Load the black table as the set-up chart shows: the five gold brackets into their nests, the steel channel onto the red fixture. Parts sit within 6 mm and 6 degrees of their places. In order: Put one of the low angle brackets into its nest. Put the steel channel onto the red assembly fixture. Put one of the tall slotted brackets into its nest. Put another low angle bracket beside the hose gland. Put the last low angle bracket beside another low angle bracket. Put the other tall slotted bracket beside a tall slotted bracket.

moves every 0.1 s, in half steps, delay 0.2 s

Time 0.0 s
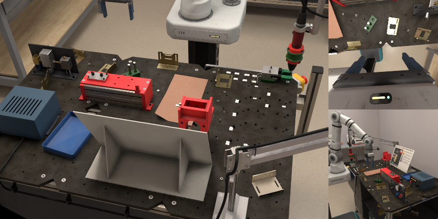C543 R436722636499600500404500527110e503609672

hold
E510506
E535520
E568539
E596554
E607560
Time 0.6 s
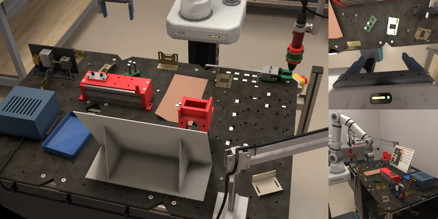C543 R436722636499600500404500527110e503609672

E596554
E567538
hold
hold
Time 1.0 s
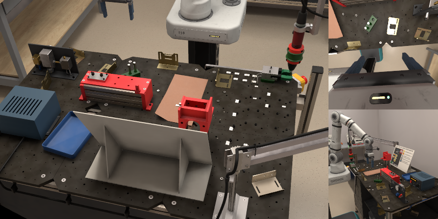C543 R436722636499600500404500527110e503609672

hold
hold
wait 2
R479516508500496500460
R456534514500488500460
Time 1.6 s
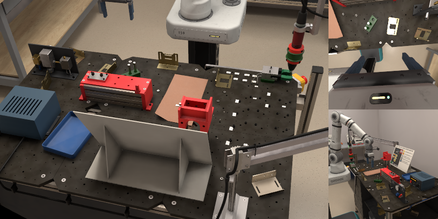C543 R436722636499600500404500527110e503609672

R433550520500470500460
R424558524500454500460
R420562525500444500460
R418562526500440500460
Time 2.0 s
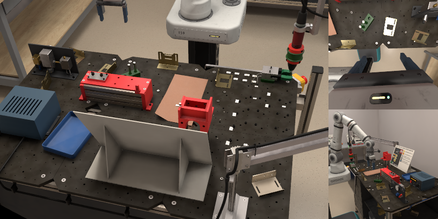C543 R429728639500600500401500517094e494611669

R416562527501438502460
R418562526501438502467
R418562526500440500500
R418562526500440500500
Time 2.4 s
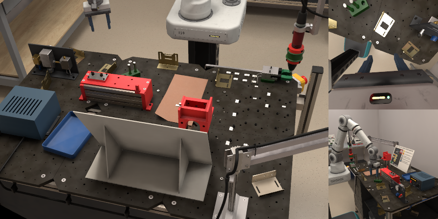C543 R412740644500600500403500476058e476619666

R418562526499440503500
R420560525499440503500
R424558524500446500500
R429552522500454500500
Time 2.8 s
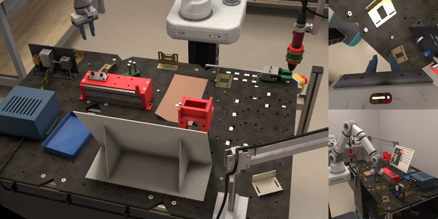C543 R395753649501600500422501437034e459630666

R445542518499470503500
R462528512499486503500
R477516506
R486510503501498502500
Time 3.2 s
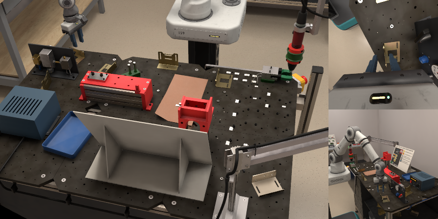C543 R380764654501600500446500416034e446642667

R492506503
R498500501500500500500
R500498500
hold
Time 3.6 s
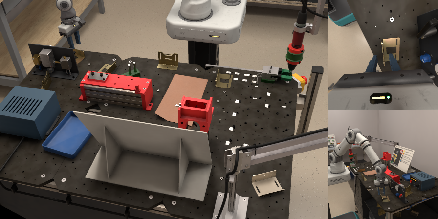C543 R377767655500600500448500414034e444645667

R500504500
R500524500
R500544500
R501552502
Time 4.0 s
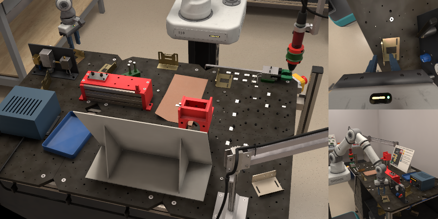C543 R377767655500600500448500415034e443646667

R501544502500500500466
R501524502
R500508500
hold
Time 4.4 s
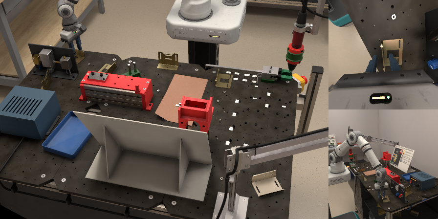C543 R377776655501600500448500415034e440651667

R500500500
hold
hold
hold
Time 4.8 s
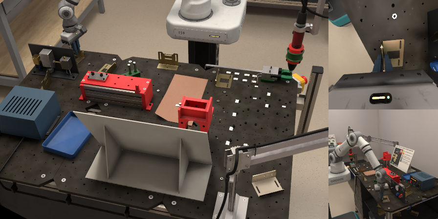C543 R377777655500600500448500415004e439652667

R500496500
R500476500
R500454500
R500448500
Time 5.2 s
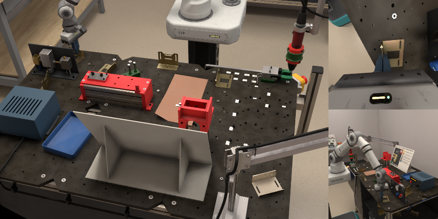C543 R377777655501600500448500415001e439651667

R500458500
R499472498
R500482500
R500490500
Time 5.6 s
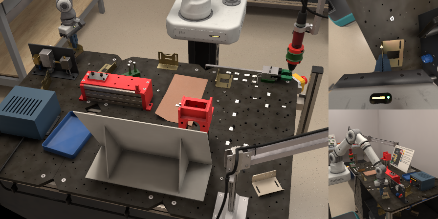C543 R377768655500600500448500415001e443646667

hold
hold
hold
R527492488500502500500
R557484475500504500500
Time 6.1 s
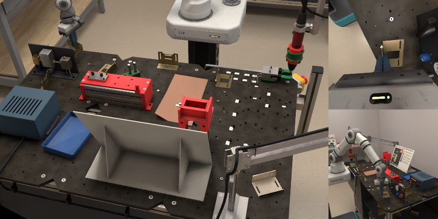C543 R377766655500600500448500415001e444645667

R586476462501510502500
R604472453500520500500
R614472450500530500500
R613472448500538500500
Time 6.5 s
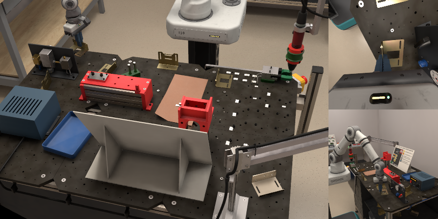C543 R387764650500600500445500416001e450639665

R611474449500546500500
R609474447499550498500
R609476447499552498500
R610478445499552498500
